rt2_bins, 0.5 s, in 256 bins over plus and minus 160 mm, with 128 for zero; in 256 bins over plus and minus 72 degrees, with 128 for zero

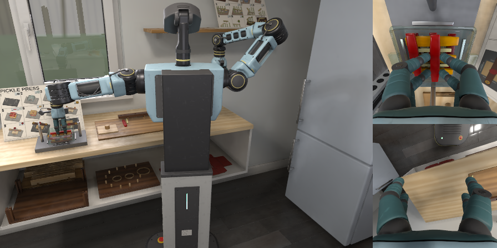R 348 -218 317, 0 0 -100, 0 100 0, 112, tips 19 -66 131, 19 66 131, -19 66 131, -19 -66 131. L 289 641 72, -1 0 -100, 96 28 -1, 16, tips 19 16 131, 19 -16 131, -19 -16 131, -19 16 131. Base. Camera -1078 95 656, 92 -9 -38, -9 -100 1

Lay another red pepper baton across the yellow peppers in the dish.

0 128 128 128 128 128 128 0 128 128 128 128 128 128 128 128 128 128 128 128 128 128 126 128 128 128 204 128 133 129 128 120 130 128 121 129 128 135 129 128 128 128
